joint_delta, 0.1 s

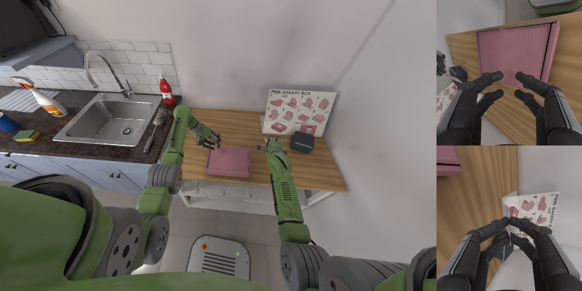R joints -5 -44 96 37 -9 -35 29, 639 -191 981, 86 -8 -50, 50 -4 87, 0, tips 19 -6 146, 18 7 147, -18 8 146, -18 -5 146. L joints 7 10 57 32 78 -123 -45, 591 113 952, 3 -57 -82, -6 82 -57, 20, tips 18 18 146, 18 -18 147, -18 -18 146, -18 18 147. Torso joints 761. Base. Camera 107 13 1599, 60 10 -80, 17 -99 0

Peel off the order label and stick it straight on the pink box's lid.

R421457498550436476596500t500503499i500493497m500494497r500505498 L500500500500500500500501t500500500i500500499m500501500r500500500 B500500500
